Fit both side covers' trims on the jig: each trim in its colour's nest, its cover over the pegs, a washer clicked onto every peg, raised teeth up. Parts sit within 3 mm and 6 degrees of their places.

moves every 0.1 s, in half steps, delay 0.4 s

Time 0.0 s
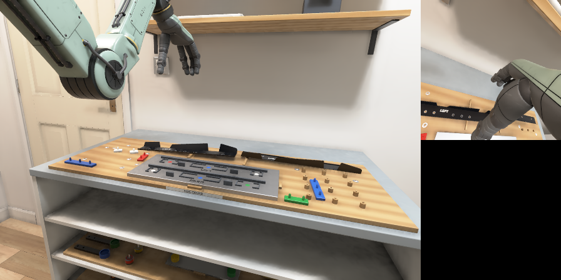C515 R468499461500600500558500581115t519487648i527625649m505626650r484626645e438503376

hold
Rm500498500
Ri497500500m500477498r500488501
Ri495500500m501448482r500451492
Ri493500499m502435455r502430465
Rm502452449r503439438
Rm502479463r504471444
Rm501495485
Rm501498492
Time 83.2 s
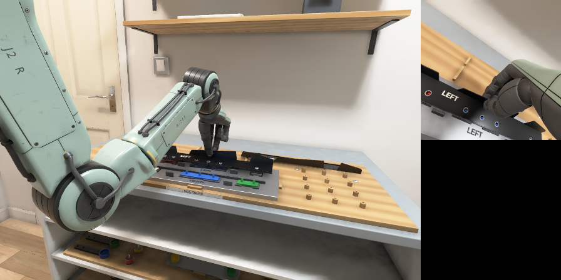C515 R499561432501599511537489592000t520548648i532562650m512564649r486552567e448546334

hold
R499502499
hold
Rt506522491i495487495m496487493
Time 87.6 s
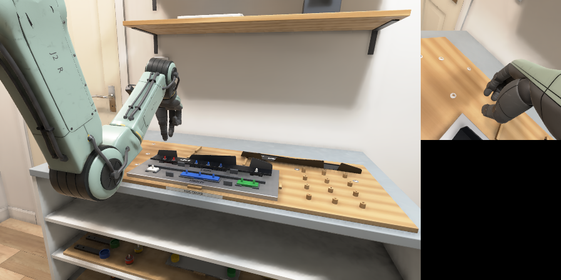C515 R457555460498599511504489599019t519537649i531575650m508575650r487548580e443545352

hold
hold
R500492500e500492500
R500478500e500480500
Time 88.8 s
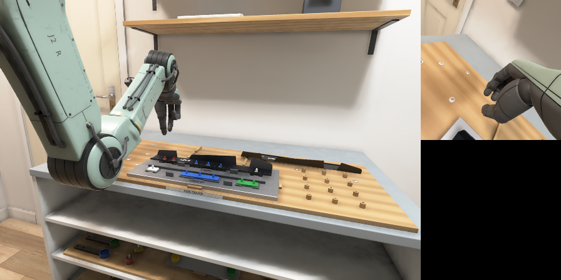C515 R458550460498599511505489599019t519537649i531575650m508575650r487548580e443540352

R519478497498516501500
R531492494494526501500
R537500493494532501500
R540500494495534503500
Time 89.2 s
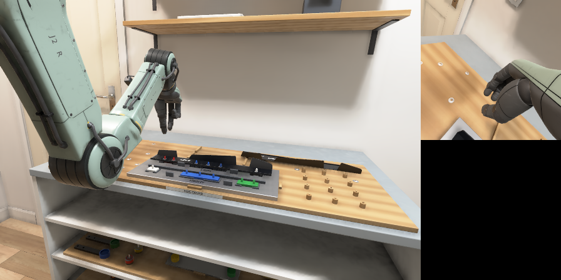C515 R459546460498599511508489599019t519537649i531575650m508575650r487548580e443540354

R542500493495536503500
R542498493495536503500
R541500491495536503500
R542500493495534503500
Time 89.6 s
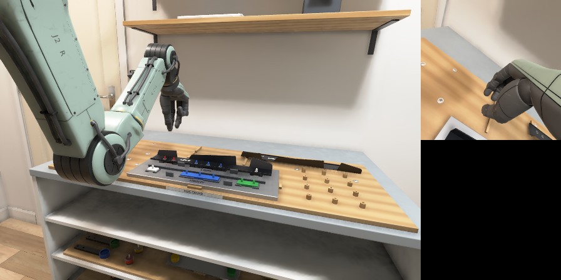C515 R467546458498600508529493595019t519537649i531575650m508575650r487548580e444539355

R542500493493534504500
R542500493494536506500
R544500492496536505500
R544500492497536504500
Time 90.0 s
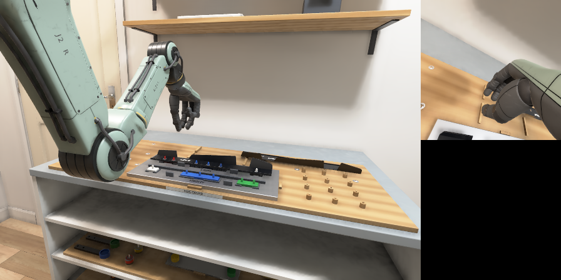C515 R476546456496600505554498584019t519537649i531575650m508575650r487548580e445538358

R541498491498536505500
R541500491498534508500
R544500492498534508500
R544500492498536505500
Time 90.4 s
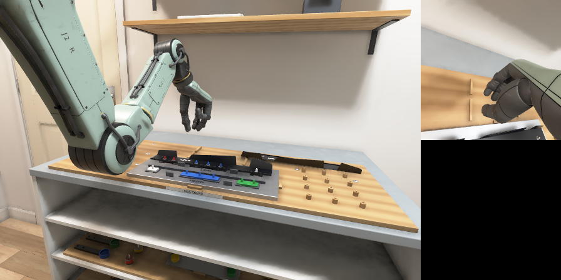C515 R485546455493600503575503566019t519537649i531575650m508575650r487548580e447536362

R543500490499536507500
R543498490499536507500
R543500490501536506500
R541500491502534508500
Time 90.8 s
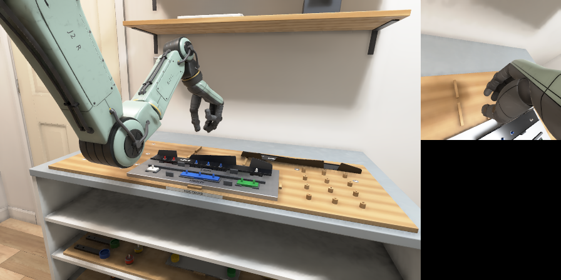C515 R496546453487599505591510540019t519537649i531575650m508575650r487548580e451534366

R543500490502536508500
R543500490504536507500
R540500490506536506500
R540500490507534508500
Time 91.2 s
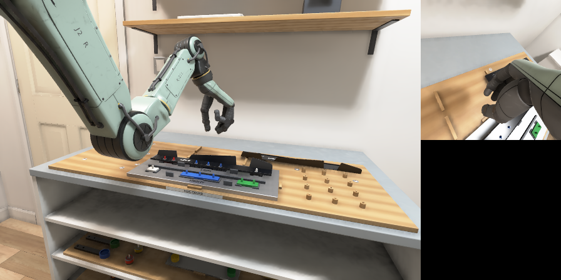C515 R504546451483598509597515518019t519537649i531575650m508575650r487548580e455532370

R540500490507534508500
R540500490506536506500
R540500490506536506500
R538500491507534505500
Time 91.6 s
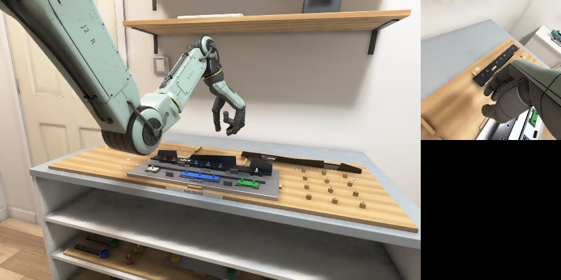C515 R514546449481596519597522488019t519537649i531575650m508575650r487548580e460529372

R537500489509534504500
R537500489509536504500
R538500491509536504500
R538500491509534504500
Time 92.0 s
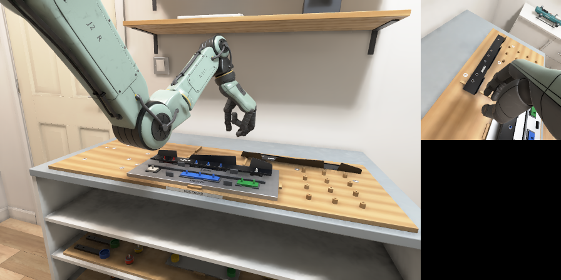C515 R522546447482594528590527467019t519537649i531575650m508575650r487548580e464527373

R538500491509534504500
R537500489508536502500
R536500492508536502500
R536500492508536502500
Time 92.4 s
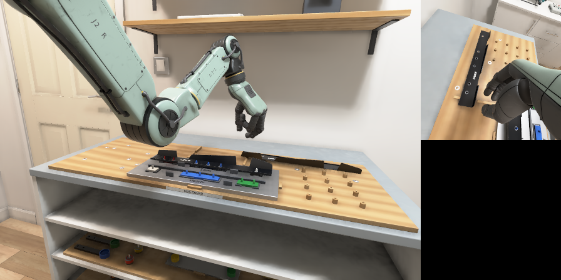C515 R530546446488591539577533446019t519537649i531575650m508575650r487548580e468525374

R536502492508536502500
R538500491508536502500
R538500491507534501500
R538500491505534502500
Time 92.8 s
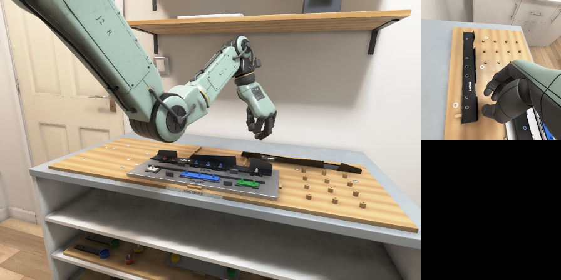C515 R539546444498588547559539429019t519537649i531575650m508575650r487548580e473523375

R539500492504536503500
R539500492504536503500
R539500492505534504500
R539502492503532505500
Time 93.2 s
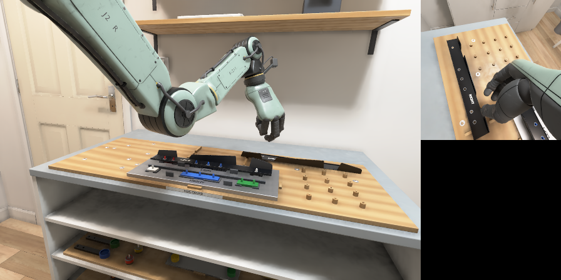C515 R548546442510586551537544418019t519537649i531575650m508575650r487548580e477519376

R539506492501532506500
R539516492499530507500
R542530493500530509500
R542544493500530509500
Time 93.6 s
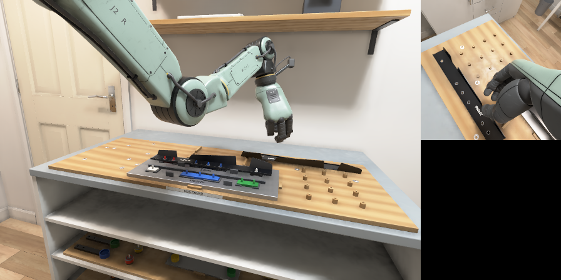C515 R557546440521585549513547413019t519537649i531575650m508575650r487548580e483513379

R537546493502528508500
R533542493502524508500
R527532495501518506500
R519522497500512504500
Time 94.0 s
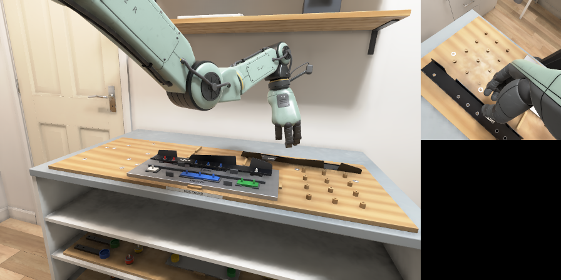C515 R568554438527586543487547413019t519537649i531575650m508575650r487548580e491505381

R508510498
R502502499500502500500
hold
hold
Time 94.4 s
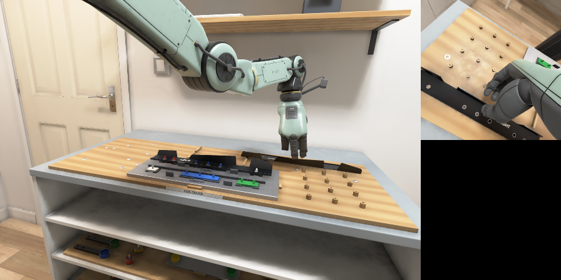C515 R573561437528587540474547416019t519537649i531575650m508575650r487548580e498496383

R498510505
R498522508
R499526510
R499526507
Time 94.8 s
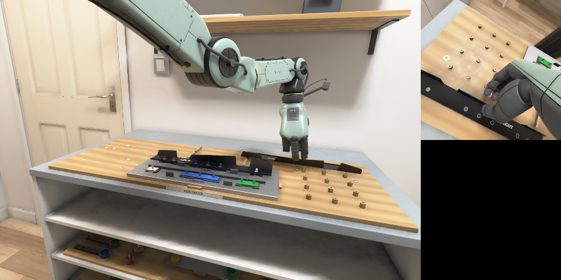C515 R573561437528587540473547416019t519537649i531575650m508575650r487548580e498496383

R501520506
R500516504
R501510502
hold
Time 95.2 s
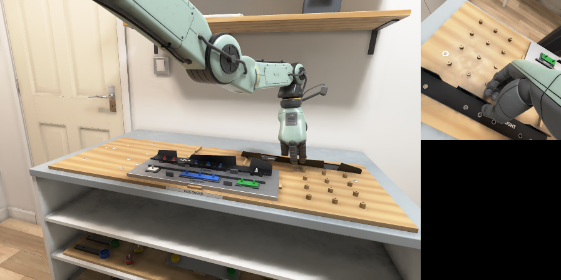C515 R573567439528587540473547416019t519537649i531575650m508575650r487548580e499493385

hold
R500498500
hold
hold
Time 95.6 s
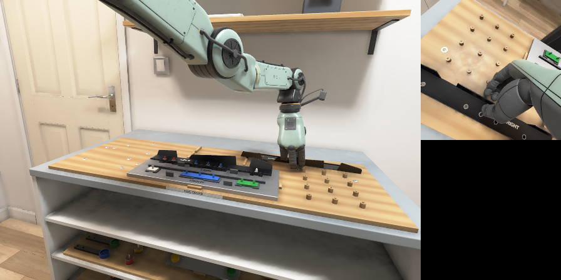C515 R573569439528587540473547416019t519537649i531575650m508575650r487548580e500491386

Rt500504500i500495500m500496500
Rt500505500i500494500m500495500
Rt500505500i500493500m500495500
Rt500505500i500493500m500495500
Rt500505500i500493500m500495500
Rt500505500i500494499m500495500
Rt500505500m500495500
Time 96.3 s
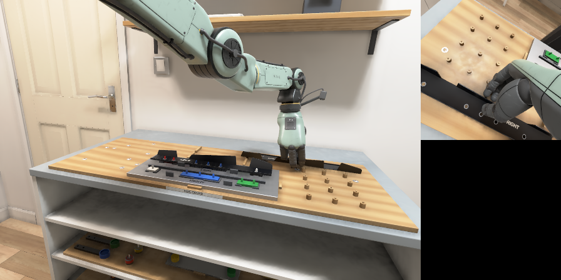C515 R573569439528587540473547416009t519541649i531569651m508570650r487548580e500491386

Rt501506498i499495498m500498499
Rt502518493i497490496m499493496r500501497
Rt503528487i496485494m499489493r500500496
Rt504530486i495484493m499487492
